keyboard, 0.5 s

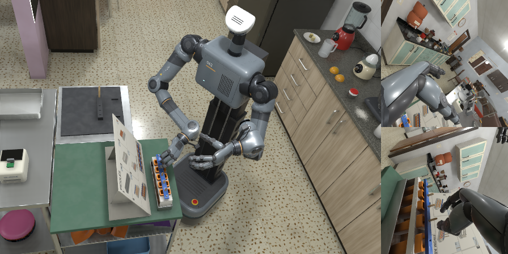R 88 1320 908, -66 71 -24, -13 -43 -89, 11, tips 17 27 124, 25 65 125, 6 44 72, -13 40 64. L 195 987 762, -92 16 35, 33 -14 93, 96, tips 17 13 122, 29 -106 123, 6 -107 125, -18 -107 121. Base. Camera 2351, 13 75 65, 99 -17 0

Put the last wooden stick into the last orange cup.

R> a51 r16 w73 z2 middle 0 0 2 ring 0 -1 1
